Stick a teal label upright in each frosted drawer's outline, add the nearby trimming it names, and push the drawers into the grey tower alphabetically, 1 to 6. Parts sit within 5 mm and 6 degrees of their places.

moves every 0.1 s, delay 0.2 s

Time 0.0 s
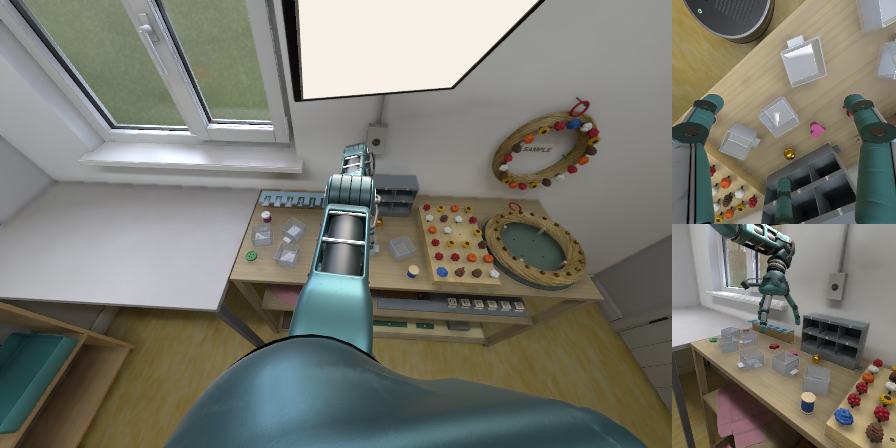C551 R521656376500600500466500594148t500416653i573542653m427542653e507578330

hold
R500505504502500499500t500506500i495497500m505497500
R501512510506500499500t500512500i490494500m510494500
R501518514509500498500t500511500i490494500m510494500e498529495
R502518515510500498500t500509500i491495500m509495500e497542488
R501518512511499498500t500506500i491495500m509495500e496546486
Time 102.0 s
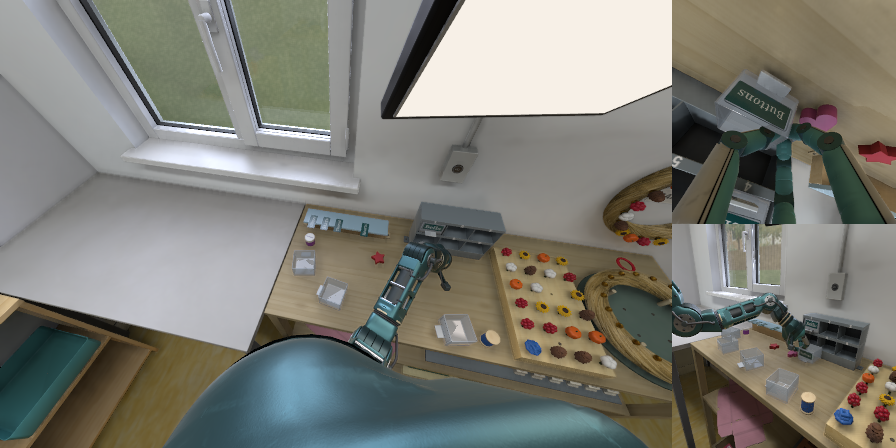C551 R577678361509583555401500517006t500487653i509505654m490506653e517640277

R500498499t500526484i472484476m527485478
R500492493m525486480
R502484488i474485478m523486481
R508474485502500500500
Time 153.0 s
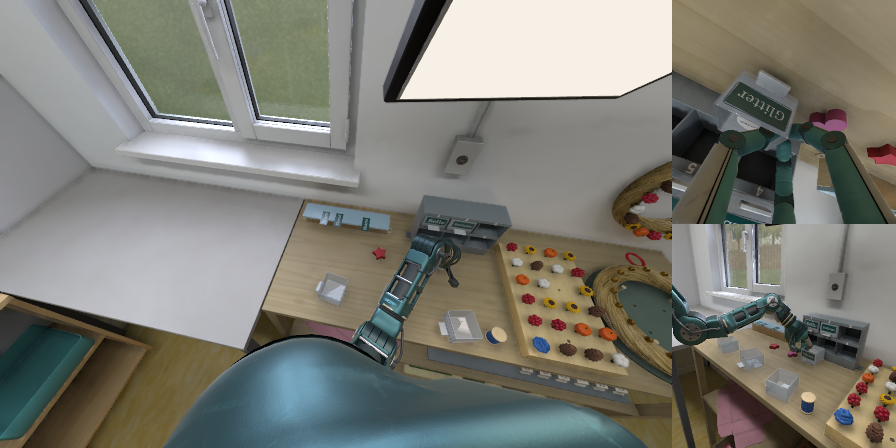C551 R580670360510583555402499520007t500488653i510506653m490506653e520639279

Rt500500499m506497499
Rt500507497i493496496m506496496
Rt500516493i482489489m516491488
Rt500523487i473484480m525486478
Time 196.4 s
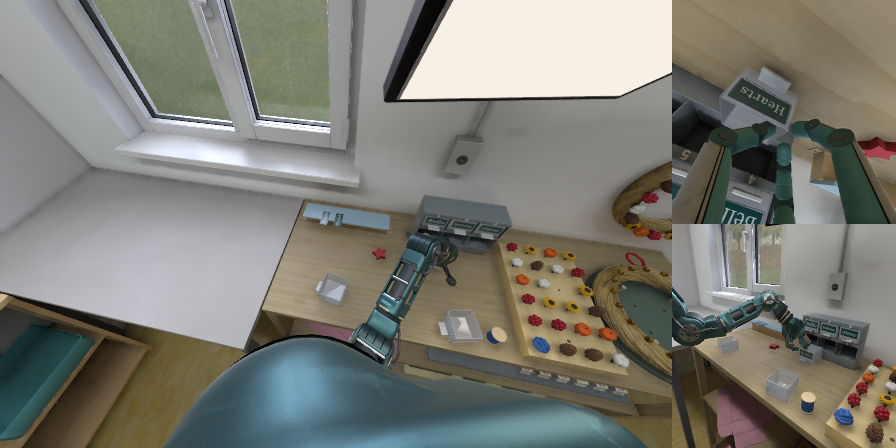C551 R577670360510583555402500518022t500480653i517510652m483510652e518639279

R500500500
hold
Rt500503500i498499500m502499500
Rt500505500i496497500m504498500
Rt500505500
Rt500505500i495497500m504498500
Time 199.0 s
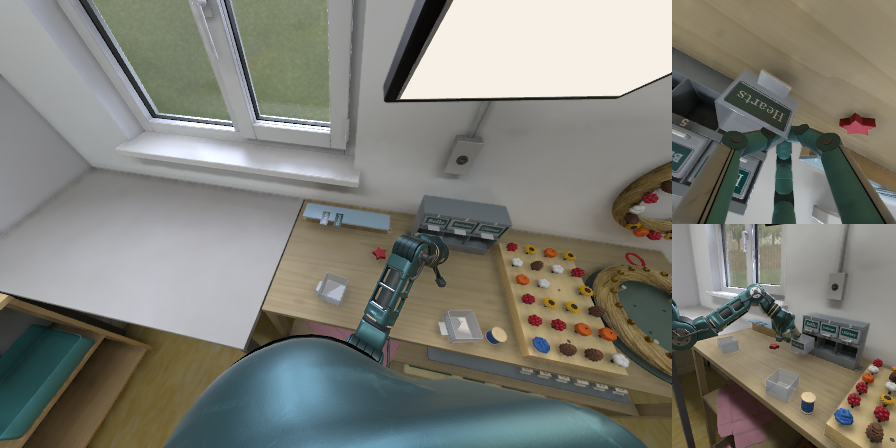C551 R568661358512578561402500519000t500490652i506503651m494503650e513642274

R500499500
hold
R500501502502500498500
R501502503503500496500
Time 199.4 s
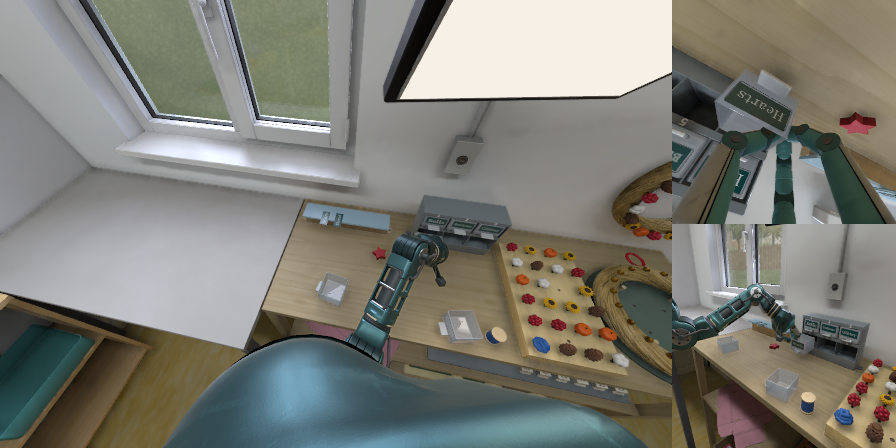C551 R568661359512578561402500519000t500490652i506503651m494503650e513642274

R500501504503500496500t500525484i475484479m522487483
R500499505
R501500505
R502500506
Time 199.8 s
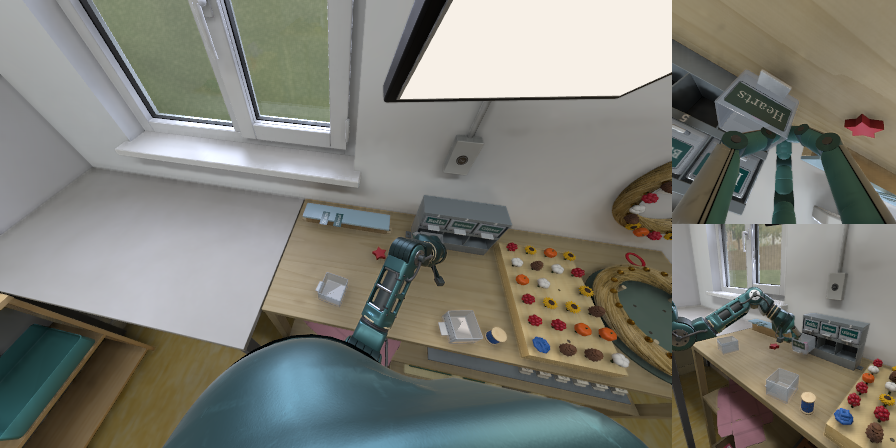C551 R568661360515575564402504519000t500490652i506503652m494503651e512643273

R501501505i475484479
R500500505499500500500i475484479
R500499505498500500500i475484479
R501498505498500501500i475484479
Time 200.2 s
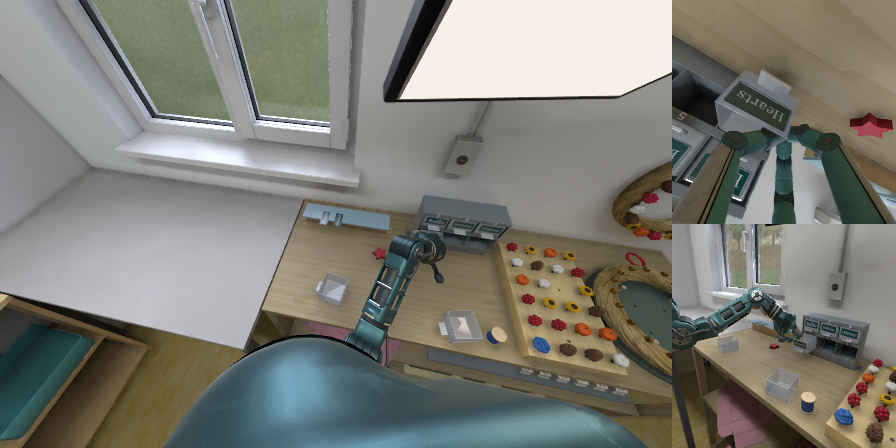C551 R568662362515575564402504519000t500490652i506503652m494503651e512642274

R501498505497500501500i475484479m521487483
R501498505497500500500i475484479
R501498506497500500500i475484479
R501498505497500501500i475484479
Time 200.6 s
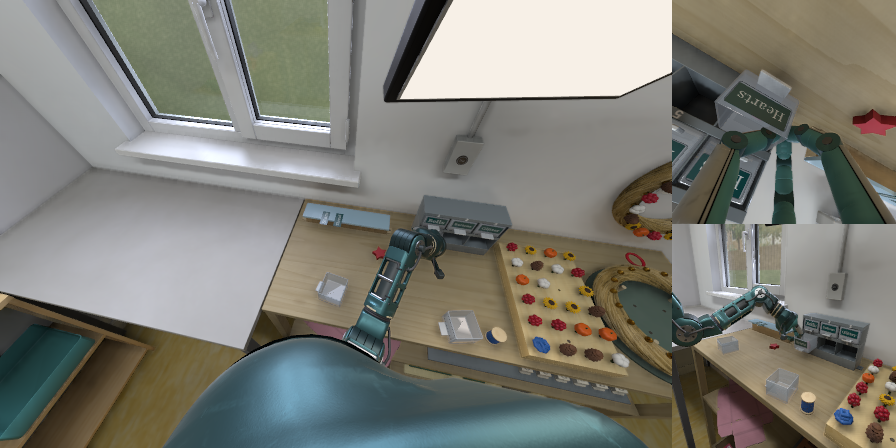C551 R569661365515578561402504519000t500490652i506503652m494503651e514640279

R501498505497500501500i475484479
R501498506498500500500i475484479
R501498506498500500500t500525483i476484479m521487484
R501498506498500500500i476484479
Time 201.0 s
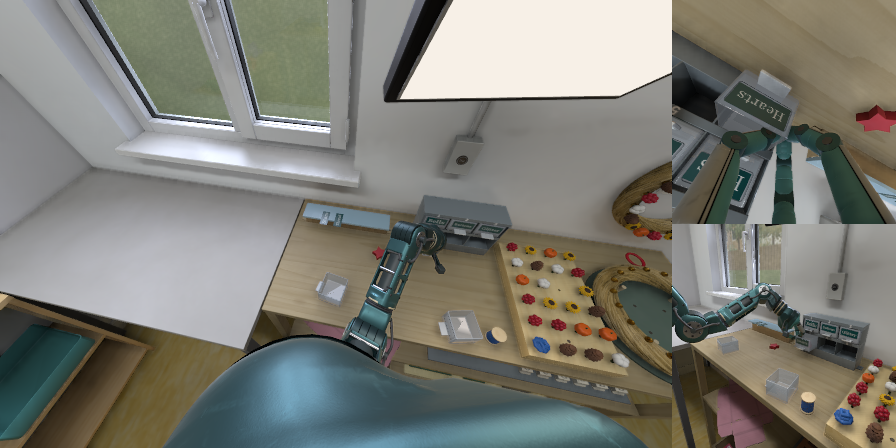C551 R569660367514581557402503519000t500490652i506503652m494503651e515638283

R501498505498500500500i476484479
R501499504i476484479
Ri476483479m521487484
Ri476483479m521487484
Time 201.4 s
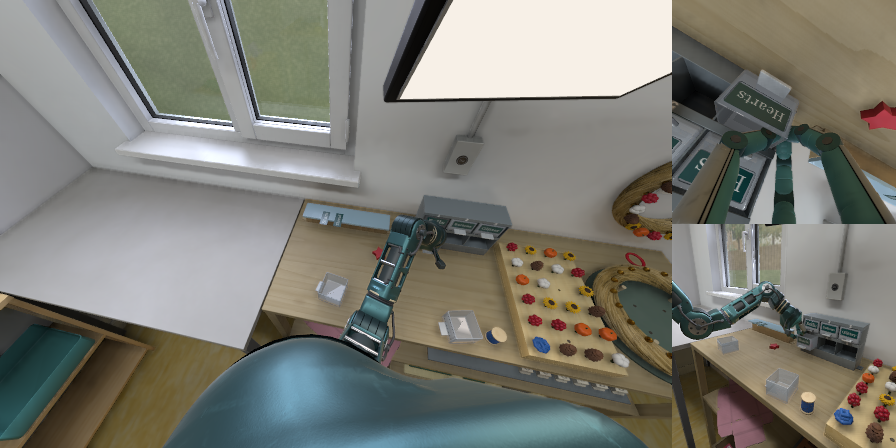C551 R570660369514582555402504519000t500490652i506503651m494503651e516637285

Ri476483479m521487484
Ri476483479m521487484
R500500500t500514493i487491491m511493493
Rt500501500i499500500m501500500
Rt500499500i501500500m499500500
Rt500499499i501501499m499501499
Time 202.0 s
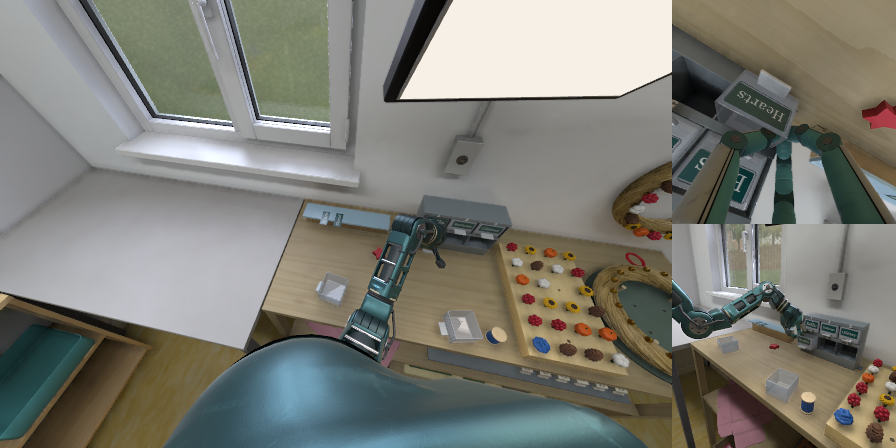C551 R570660369514582555402504519001t500489653i507504652m493504651e517636286

Rt500499499i501501499m498501499
Rt500499499i502501499
Rm498501500
hold
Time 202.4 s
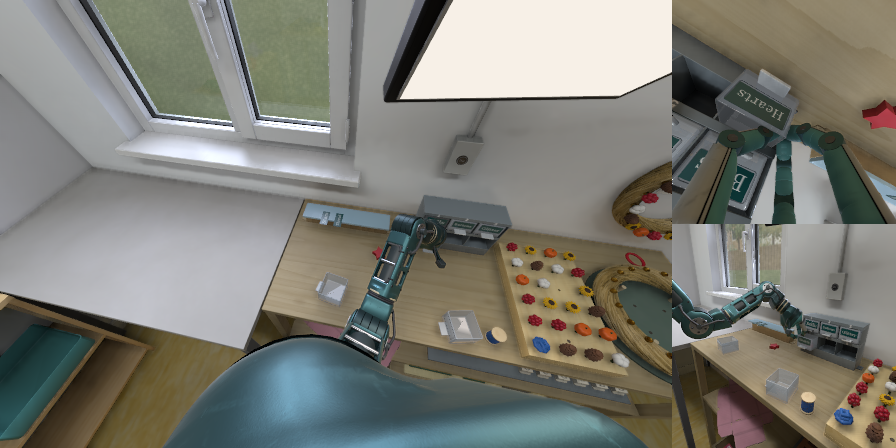C551 R570660369514582555402504519005t500486653i508505652m492505650e517636286

R500496498
R499488495
R501485488499497498500t500501500
R505487478498491495500
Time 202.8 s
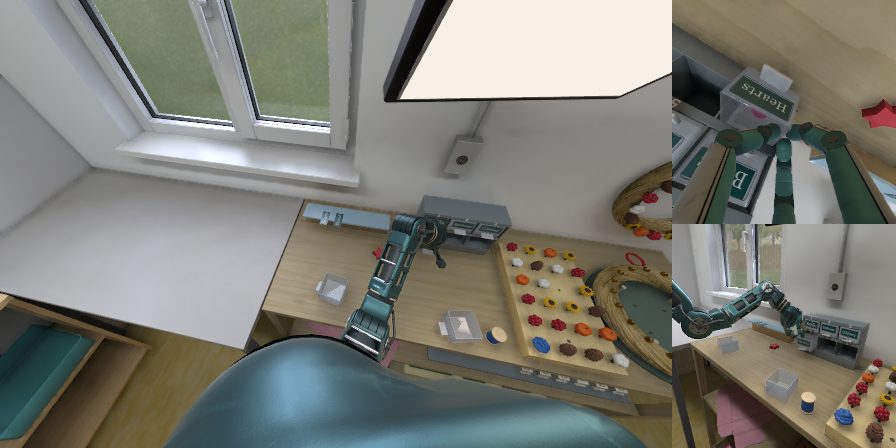C551 R570658369514582555402504519008t500486652i510506651m490506651e517636286

R508493471497485492500t500500501i502501501m499501501
R510499469497481489500t500499500
R511509474498481488500t500499500i502501501m498501501
R510519484498482489500m498501501
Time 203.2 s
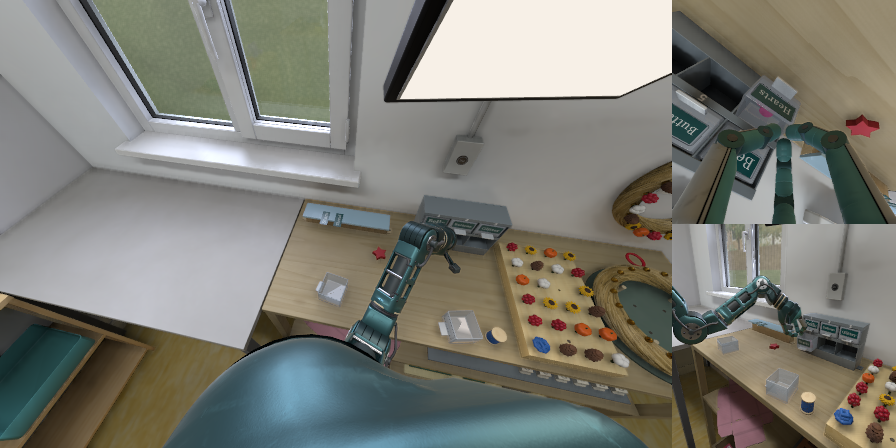C551 R573654358512583555401515499009t500486653i511506652m490506651e517641277

R509523493498485492500
R507522498498490495500i501501500
R505515500499495497500
hold
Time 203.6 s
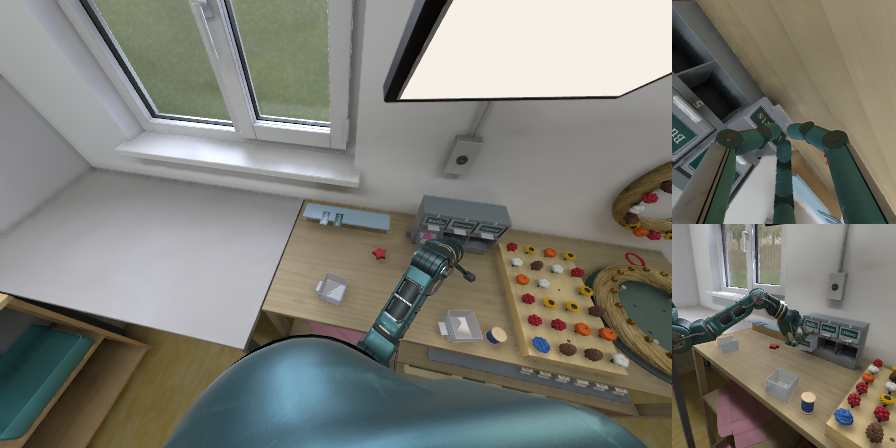C551 R576662353511583555406526479011t500486652i511507652m488507652e515643270

hold
hold
R501500505
R502499511
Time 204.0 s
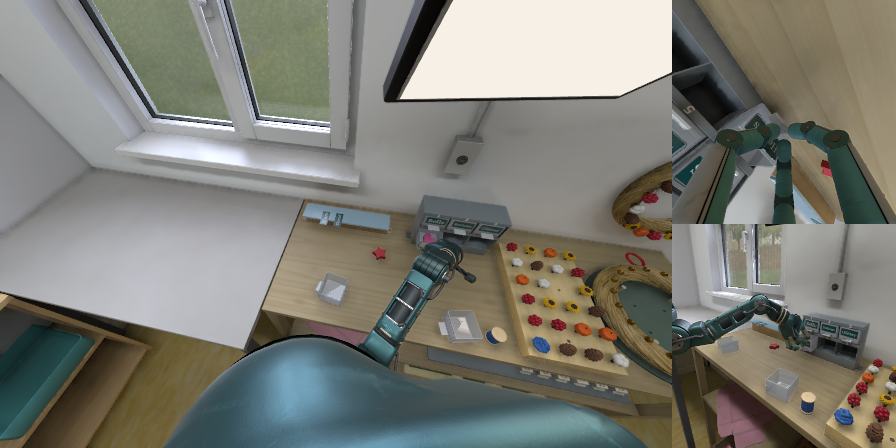C551 R577664353511583555407528476012t500486652i512507652m488507652e515643269

R503498514
R503498516
R502498516
R503498516500500499500
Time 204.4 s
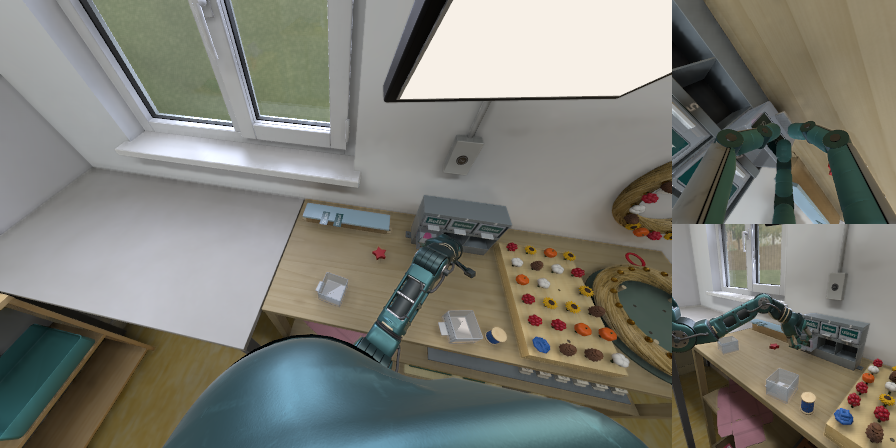C551 R578664359510583555407528476012t500486652i512507652m488507652e517642273

R503499514
R502500513
R502500511
R502500510
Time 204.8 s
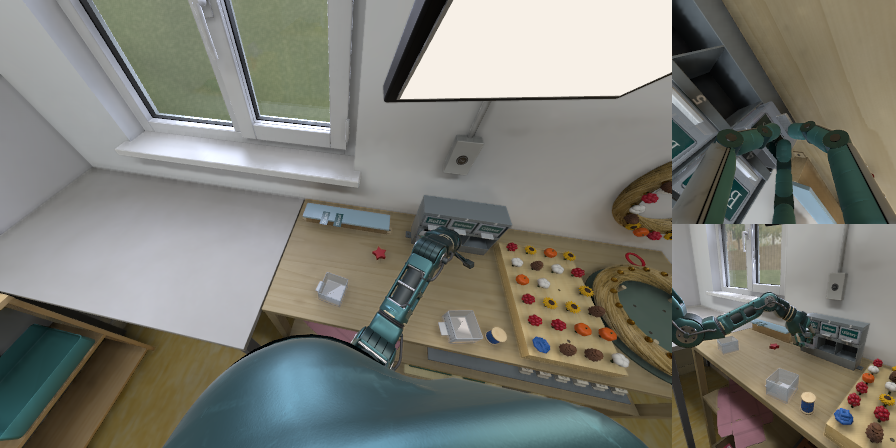C551 R579664364511583555407528476012t500486652i512507652m488507652e519640277

R502500508
R501500507
R501499505
R501500504
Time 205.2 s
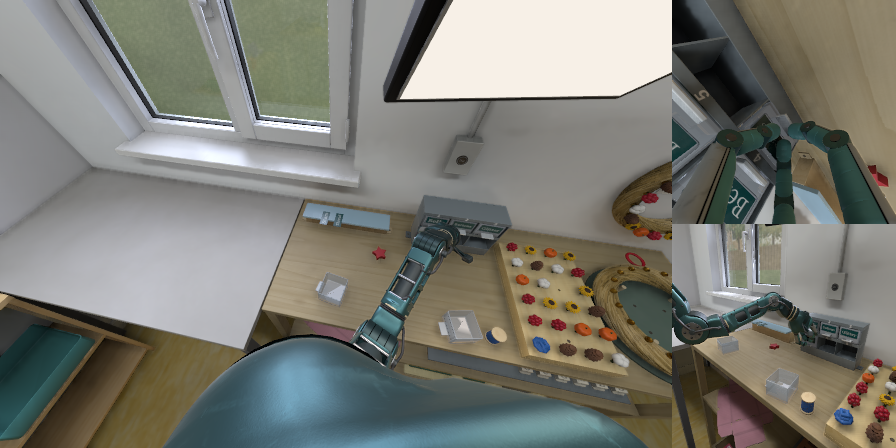C551 R580664368511583555407528476012t500486652i512507652m488507652e520638280

hold
hold
R498497492t500495501i503502501m496502501
R497495481499500500500t500489501i507504501m491505501
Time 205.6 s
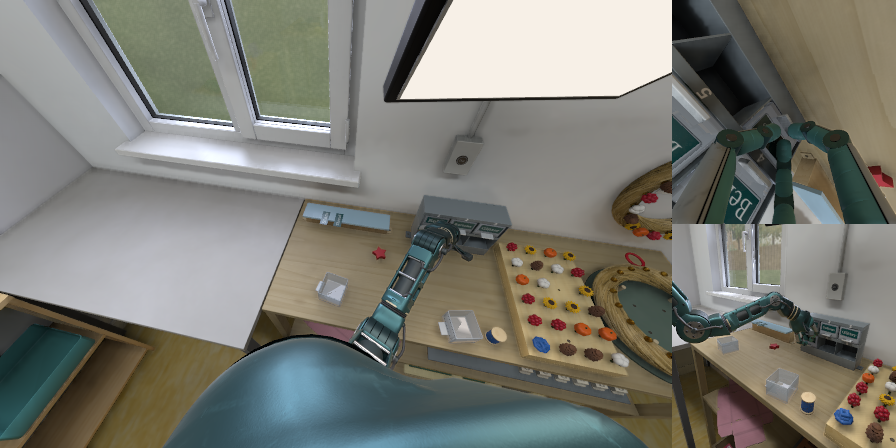C551 R580664370511583555407528476011t500487652i512507652m488507652e521637281

R497495469494502501500t500491500
R497493462489504501500t500495500m495503500
R498493458481506502500i502501500m499501500
R499495459473508503500t500501500
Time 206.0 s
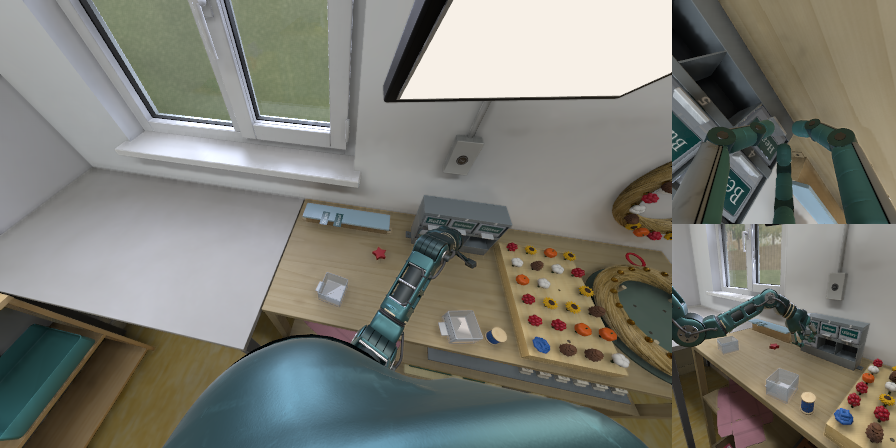C551 R579661358512587548406526477028t500477652i519511653m481511653e519640277

R500495460469510503500
R500496460468510503500
R500495459468510504500
R500495459469510504500
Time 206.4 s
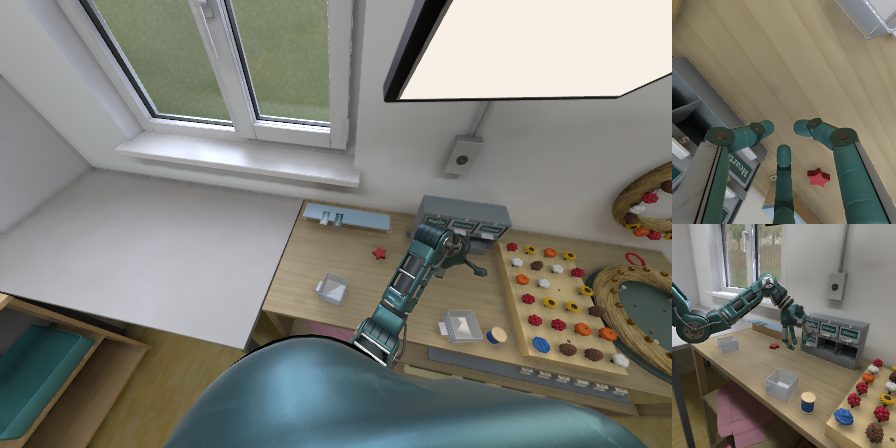C551 R579660339512599508403514481028t500478652i519511653m481511653e522636283

R500496461470510503500
R500497464472509503500
R500497467476508502500
R501498468480506502500
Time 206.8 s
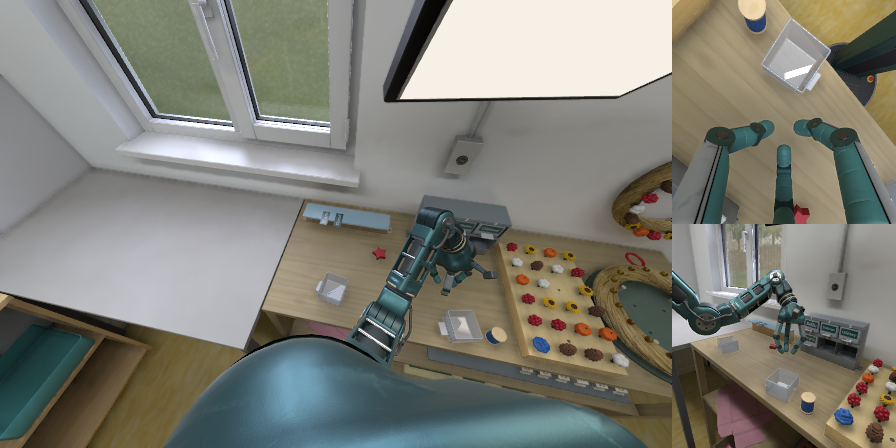C551 R579658321506593465400503492028t500478652i519511653m481511653e525631290

R501499470486504501500
R500502474491502501500
R499506482496501500500
R500509490
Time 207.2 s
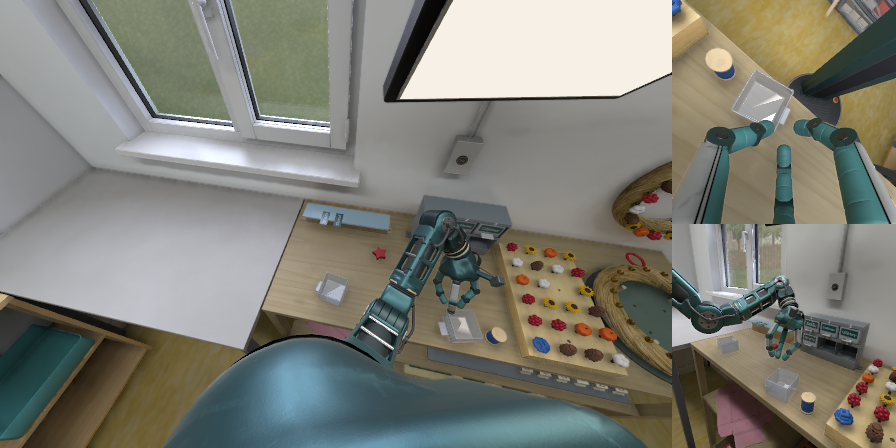C551 R579658308501584445400500498028t500478652i519511653m481511653e526632288

R500507496
hold
hold
hold
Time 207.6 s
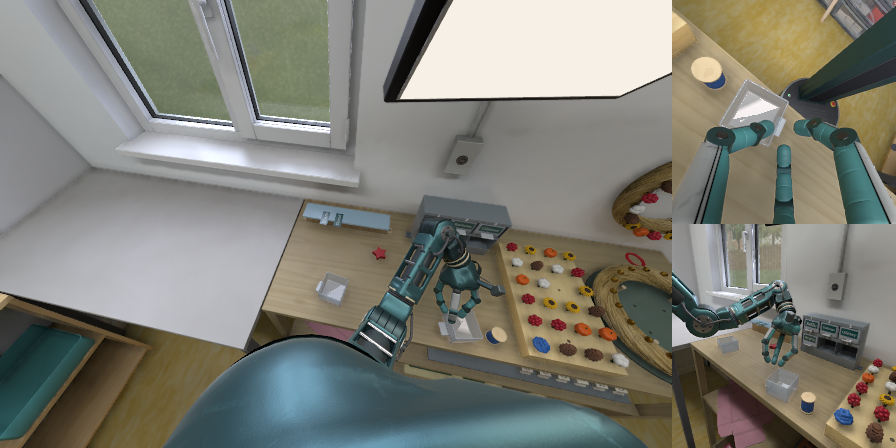C551 R579660305501583444400500499028t500478652i519511653m481511653e525634286

R501507497
R502515494500499501500
R501519492
R501519492
R500516493
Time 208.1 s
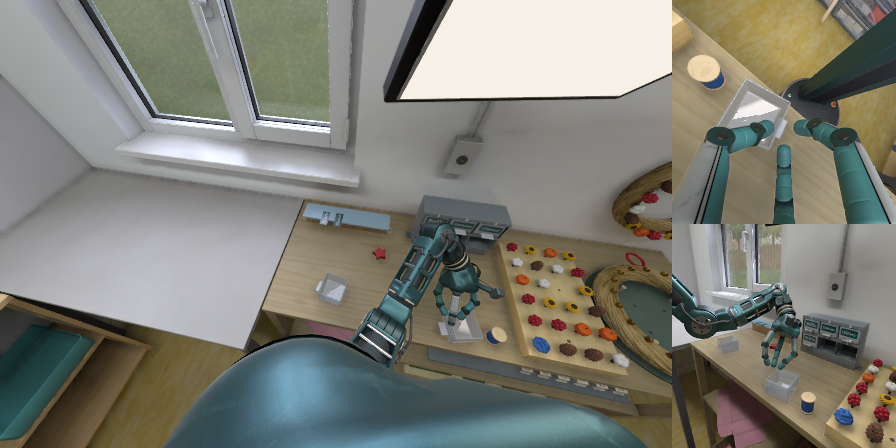C551 R580664304501583444400499498028t500478652i519511653m481511653e524635284

R500511495
R500506498
hold
hold
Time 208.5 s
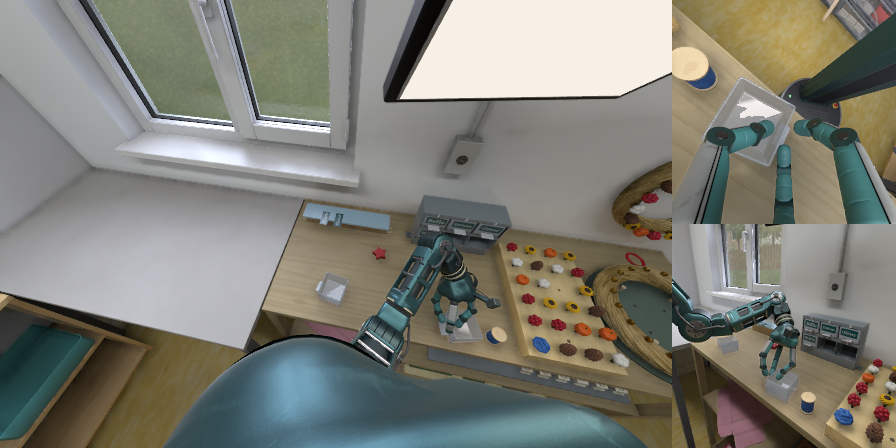C551 R580670301501583444400499498028t500478652i519511653m481511653e523637282

hold
Rt500505500i495497500m505497500
hold
Rt500505500i495497500m505497500
Rt500505500i494497499m505497499
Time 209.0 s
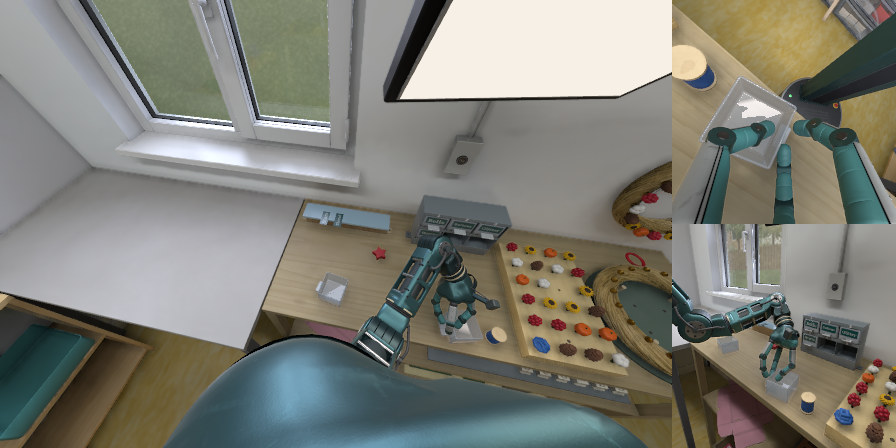C551 R580670301501583444400500498021t500481652i516509653m484509653e523637281

Rt500505500i494497500m505497500
Rt500505500i495497500m505497500
Rt500505500i495497500m504498500
Rt500505500i495497500m505497500
